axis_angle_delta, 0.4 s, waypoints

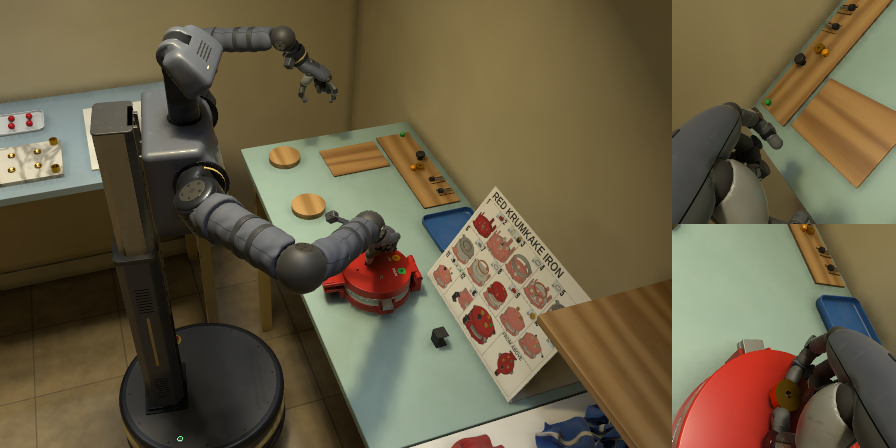R 479 -199 77, 0 0 -100, 61 79 0, 12, tips 17 28 106, 17 65 107, 6 45 63, -10 42 56, -22 42 51. L 451 402 184, 0 0 -100, -98 18 0, 42, tips 15 -7 118, 15 -86 120, 7 -43 74, -10 -40 66, -21 -39 59. Base. Camera 67 -1402 1295, 19 73 -66, 98 -22 4

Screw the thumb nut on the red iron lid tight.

right position: -0.1 -0.1 0.0; rotation: 0.00 0.01 -1.00 31.6; gripper: 0.0; thumb: 0.1 0.7 -0.3; index: 0.1 -0.7 -0.3; middle: 0.0 -0.1 0.0; ring: 0.0 0.0 0.1; little: 0.0 0.0 0.0
left position: 0.0 0.0 0.0; gripper: 4.2; thumb: 0.0 0.0 0.0; middle: 0.0 0.0 0.0; ring: 0.0 0.0 0.0; little: 0.0 0.0 0.0
base: 0.0 0.0 0.0
